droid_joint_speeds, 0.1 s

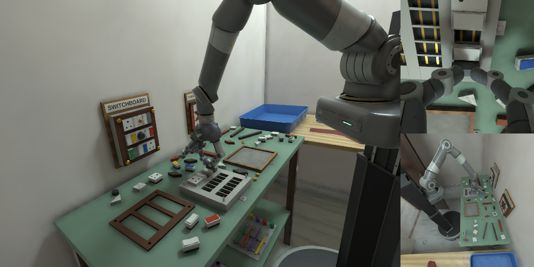R joints -13 53 -41 112 46 45 -39, 520 -168 895, 0 1 -100, 79 -62 -1, 8, tips 0 -17 172, 30 123 158, 0 14 175, -30 122 159. Torso joints 870. Base. Camera 532 602 1291, 2 -94 -33, -100 0 -8

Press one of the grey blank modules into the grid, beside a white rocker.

[0.01, 0.01, 0.00, -0.02, -0.01, 0.01, 0.00, 1.00, 0.000, 0.040, -0.013, 0.000, -0.022, 0.011, 0.000, -0.053, -0.033, 0.000, -0.038, 0.027, 0.000, 0.000, 0.000, 0.00]
